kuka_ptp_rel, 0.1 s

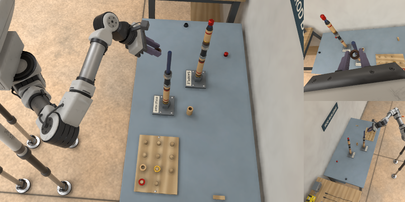R joints 57 110 -58 121 -98 83 63, 729 88 444, 73 11 -68, 15 -99 0, 28. Torso joints 586. Base. Camera 725 -598 1267, -1 49 -87, 100 2 0

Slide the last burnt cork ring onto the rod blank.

PTP_REL {A1 -0.24, A2 -0.41, A3 0.21, A4 -0.11, A5 -0.29, A6 0.43, A7 -0.22}
GRIP(25.0)
